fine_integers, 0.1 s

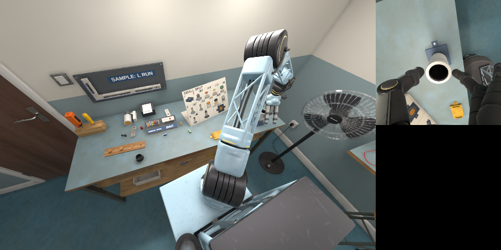R 378 -679 136, 0 0 -100, -90 44 0, 67, tips 0 -47 175, 30 124 157, 0 44 178, -30 125 157. Base. Camera 8 170 858, 55 -27 -79, -43 -90 0
37780,-67878,13595,16652,-26629,61,6748,0,-4683,17542,3035,12448,15695,0,4395,17787,-3034,12468,15683,0,0,0

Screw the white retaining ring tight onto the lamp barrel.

37788,-67898,13570,21831,-22592,60,6842,0,-4683,17544,3034,12382,15732,0,4433,17792,-3034,12478,15681,0,0,-2
